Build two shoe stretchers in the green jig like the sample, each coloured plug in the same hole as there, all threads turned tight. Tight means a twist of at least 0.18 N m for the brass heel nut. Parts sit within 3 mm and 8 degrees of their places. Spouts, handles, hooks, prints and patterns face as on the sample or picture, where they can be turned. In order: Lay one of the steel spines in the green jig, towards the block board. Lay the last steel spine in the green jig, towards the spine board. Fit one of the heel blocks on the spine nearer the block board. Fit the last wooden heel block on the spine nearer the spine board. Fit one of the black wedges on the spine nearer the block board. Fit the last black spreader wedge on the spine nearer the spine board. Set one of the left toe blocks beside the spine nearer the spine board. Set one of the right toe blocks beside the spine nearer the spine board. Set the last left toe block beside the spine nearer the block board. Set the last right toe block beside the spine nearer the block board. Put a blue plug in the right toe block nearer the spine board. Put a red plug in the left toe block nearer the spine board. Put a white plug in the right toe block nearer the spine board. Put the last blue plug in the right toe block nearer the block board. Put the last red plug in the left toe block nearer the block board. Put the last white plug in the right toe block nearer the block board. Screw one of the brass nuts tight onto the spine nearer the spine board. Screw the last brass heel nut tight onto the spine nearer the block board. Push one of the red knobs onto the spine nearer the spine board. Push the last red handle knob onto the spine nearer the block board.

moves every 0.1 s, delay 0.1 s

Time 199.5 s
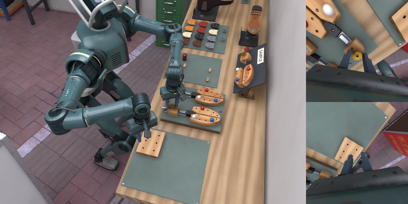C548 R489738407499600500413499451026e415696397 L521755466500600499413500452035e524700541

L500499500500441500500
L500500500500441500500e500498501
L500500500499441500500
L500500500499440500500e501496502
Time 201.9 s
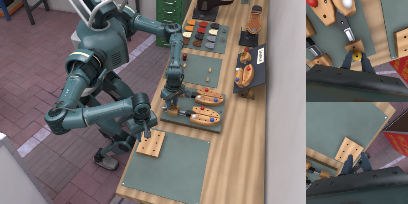C548 R489738407499600500413499451026e415695397 L521755466500600499414500448026e524700541

L500501501500559500500
L500501501501560500500
L500501501501559499500
L501501501500559499500e501500502
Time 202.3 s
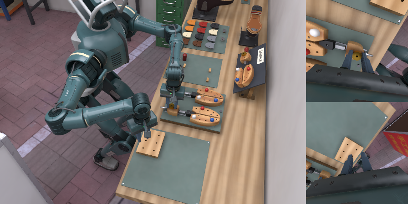C548 R489738407499600500413499451026e415696397 L521755466500600499406500533026e524701541

L501501501500560500500
L501501501500559500500
L501501501501559500500e500502501
L501501501500559499500
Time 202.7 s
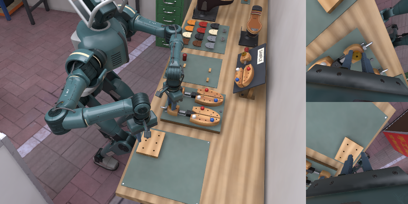C548 R489738407499600500413499451026e415695397 L521755466500600499465501594026e524702541

L501501501500559499500
L501501500500559500500e500501501
L501501500501559500500
L501502500500559500500
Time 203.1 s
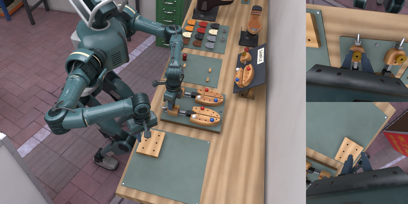C548 R489738407499600500413499451026e415695397 L521755466500600499559501580026e524702541

L501502500500559500500e500498500
L501502500500555500500
L501502500500535500500
L500502500500513500500
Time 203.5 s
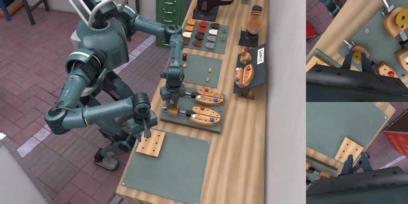C548 R489738408499600500413499451026e415695397 L521755466499600499597501523026e524702541

hold
hold
L500500500500500500500
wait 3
L500501500500497500510
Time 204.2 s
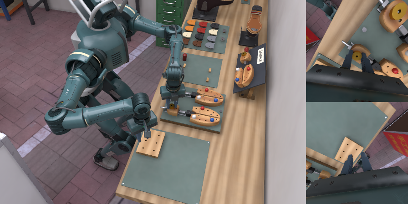C548 R489738407499600500413499451026e415695397 L521755466500600499598501518026e524702541

L500501500500492500509
L500501500500473500500
L500500499500453500500
L500500500500443500500e500497500
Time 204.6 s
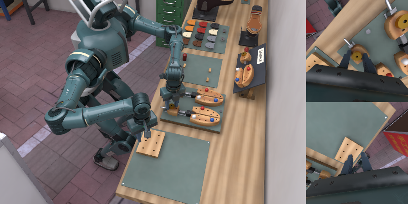C548 R489738407499600500413499451026e415695397 L521755466499600499584501554035e524703541

L500500500500440500500
L501500500500441500500
L500500500500441500500
L500500500500441500500e500498500
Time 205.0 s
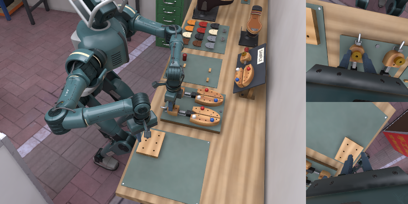C548 R489738407499600500413499451026e415695397 L521755466500600499523501597035e524702542

L500500500500441500500
L500500500500440500500
L500500500500441500500e500498500
L500500500500441500500
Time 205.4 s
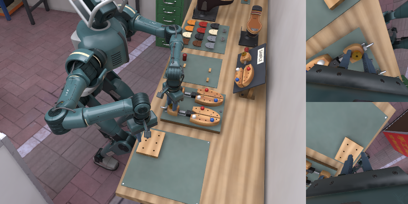C548 R489738407499600500413499451026e415695397 L521755466500600499439501579035e524702542

L500500500500441500500
L500501500500441500500e499497498
L500499500500441500500
L500499500500441500500
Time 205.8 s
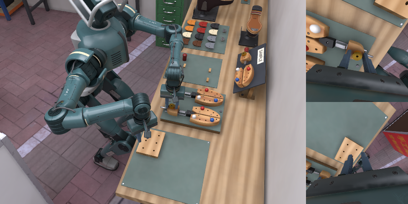C548 R489739407499600500413499451026e415695397 L521755466501600499400501505035e524701541

L500499500500440500500
L500500500500440500500e500499501
L500500500500441500500
L500500500500441500500e500498502
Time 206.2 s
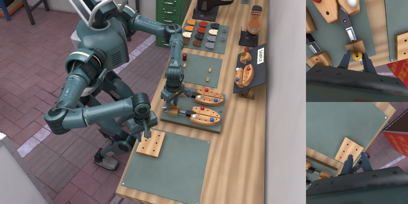C548 R489738407499600500413499451026e415695397 L521755466500600500433500426035e524701541

L500500500499441500500
L500500500499441500500e501496502
L500500500500441500500
L500500500500441500500
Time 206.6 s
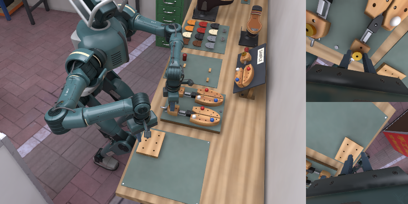C548 R489738407499600500413499451026e415695397 L521755466500600499514499401035e524700541

L500500500500445500500e500499501
L500500500500466500500
L500500500500487500500
hold
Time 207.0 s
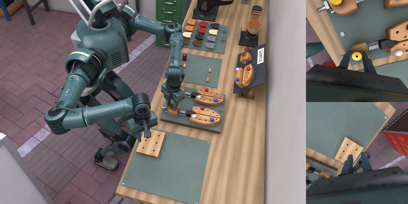C548 R489738407499600500413499451026e415695397 L521755466500600500570500429035e524699541

hold
L500500500500503500481
L500500500500508500500
L500500500500527500500
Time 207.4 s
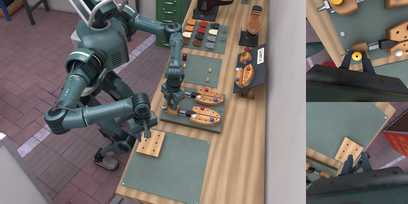C548 R489738407499600500413499451026e415695397 L521755466500600500569500427028e524699541

L500500500500547500500e500500500
L500500500500557500500
L500500500500559500500
L500500500500560500500e500501499
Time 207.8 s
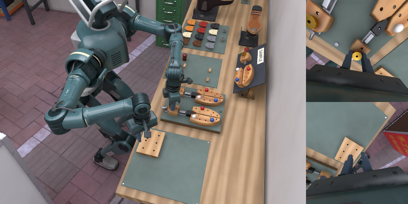C548 R489738407499600500413499451026e415695397 L521755466500600499507499400027e524700541

L500500501501559500500
L500500501501559500500
L500500501500560500500e501501501
L500500501501560500500
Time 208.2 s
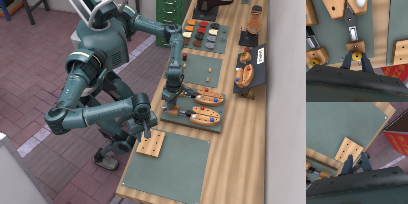C548 R489738407499600500413499451026e415695397 L521755466500600499428499431027e524701541

L500500501501559500500
L500500501501559500500
L500500501500560500500e500500499
L500500501500559500500
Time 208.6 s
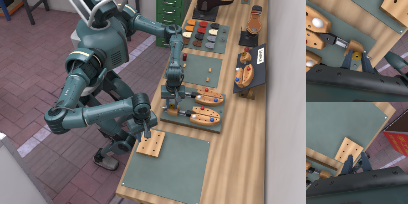C548 R489738407499600500413499451026e415694397 L521755466500600499401500512027e524702541

L500500501500559500500
L501500501501559499500e500500501
L501500501501559499500
L501500501500560500500e500497499
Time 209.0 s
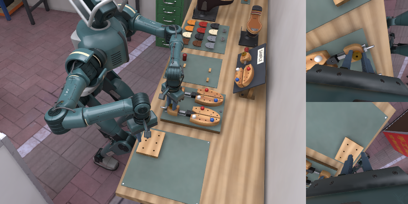C548 R489738407499600500413499451026e415695397 L521755466500600499446501584027e524702541

L501500501500560500500
L501500501500559500500
L501500500500558500500
L501500500500560500500e500499501
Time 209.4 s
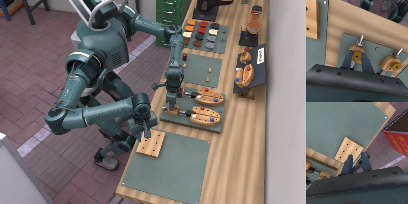C548 R489738407499600500413499451026e415695397 L521755466500600499541501591027e524702541

L501500500500559500500
L501500500500559500500
L500500500500555500500
L500500500500535500500
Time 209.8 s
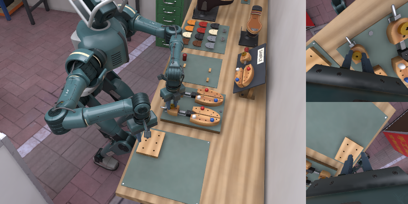C548 R489738407499600500413499451026e415695397 L521755466500600499592501538027e524702541

L500500500500514500500
hold
hold
L500500500500497500510
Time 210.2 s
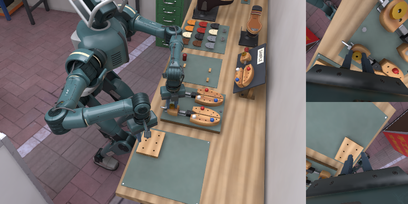C548 R489738407499600500413499451026e415695397 L521755466500600499598500517027e524703541

L500500500500492500508
L500500500500473500500e500495501
L500500500500452500500
L500500500500443500500
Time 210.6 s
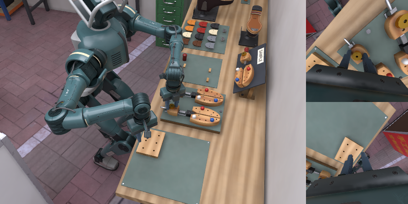C548 R489738407499600500413499451026e415695397 L521755466500600499590500544035e524702541

L500500500500441500500
L500500500500441500500e500498500
L500500500500441500500
L500500500500441500500
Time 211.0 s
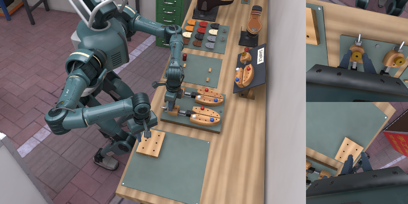C548 R489738407499600500413499451026e415695397 L521755466500600499513501599035e524702541

L500501500500441500500e500500500
L500500500500441500500
L500500500500440500500e500497500
L500500500500441500500
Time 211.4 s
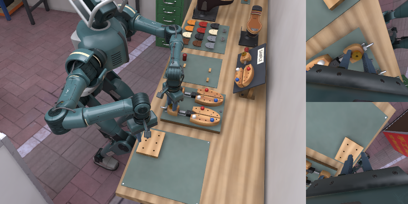C548 R489738407499600500413499451026e415695397 L521755466500600499431501573035e524702541

L500500500500441500500
L500500500500441500500e499498498
L500500500500441500500
L500499500500441500500
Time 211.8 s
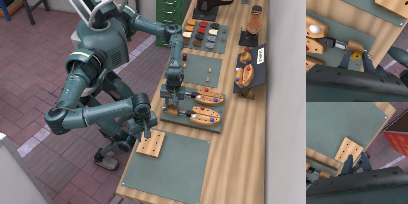C548 R489739407499600500413499451026e415695397 L521755466500600499400500505035e524701541

L500499500500440500500e500498501
L500500500500440500500
L500501500500441500500
L500501500500441500500e500499501
